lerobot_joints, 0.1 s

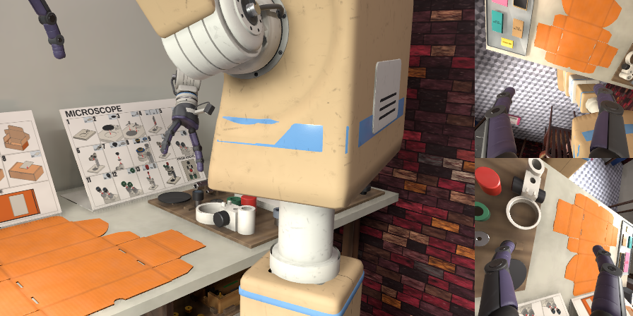R joints 96 31 -113 67 -65 46 44, 419 -219 161, -26 50 -82, 14 86 49, 126, tips 0 -74 146, 0 74 147. L joints 159 24 -135 98 -78 57 -126, 350 289 438, 0 0 -100, 0 -100 0, 126, tips 0 75 146, 0 -74 147. Torso joints 533. Base. Camera -256 747 452, 46 -86 -24, -88 -47 1
{"right_j1.pos": 95.8, "right_j2.pos": 31.4, "right_j3.pos": -113.4, "right_j4.pos": 66.7, "right_j5.pos": -65.1, "right_j6.pos": 46.1, "right_j7.pos": 43.9, "right_grip.pos": 100, "right_thumb_x.pos": 0.0, "right_thumb_y.pos": -74.5, "right_thumb_z.pos": 146.1, "right_index_x.pos": 0.0, "right_index_y.pos": 73.8, "right_index_z.pos": 146.7, "left_j1.pos": 159.0, "left_j2.pos": 24.5, "left_j3.pos": -135.4, "left_j4.pos": 98.3, "left_j5.pos": -77.9, "left_j6.pos": 56.7, "left_j7.pos": -125.6, "left_grip.pos": 100, "left_thumb_x.pos": 0.0, "left_thumb_y.pos": 74.6, "left_thumb_z.pos": 146.0, "left_index_x.pos": 0.0, "left_index_y.pos": -74.1, "left_index_z.pos": 146.5, "t1.pos": 533.3, "forward.pos": 0.0, "left.pos": 0.0, "turn_left.pos": 0.0}

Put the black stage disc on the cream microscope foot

{"right_j1.pos": 102.7, "right_j2.pos": 24.1, "right_j3.pos": -120.2, "right_j4.pos": 62.6, "right_j5.pos": -68.6, "right_j6.pos": 39.1, "right_j7.pos": 42.7, "right_grip.pos": 100, "right_thumb_x.pos": 0.0, "right_thumb_y.pos": -74.4, "right_thumb_z.pos": 146.1, "right_index_x.pos": 0.0, "right_index_y.pos": 73.6, "right_index_z.pos": 146.8, "left_j1.pos": 159.0, "left_j2.pos": 24.5, "left_j3.pos": -135.4, "left_j4.pos": 98.2, "left_j5.pos": -77.9, "left_j6.pos": 56.7, "left_j7.pos": -125.7, "left_grip.pos": 100, "left_thumb_x.pos": 0.0, "left_thumb_y.pos": 74.6, "left_thumb_z.pos": 146.0, "left_index_x.pos": 0.0, "left_index_y.pos": -74.1, "left_index_z.pos": 146.5, "t1.pos": 533.3, "forward.pos": 0.1, "left.pos": 0.1, "turn_left.pos": 0.0}
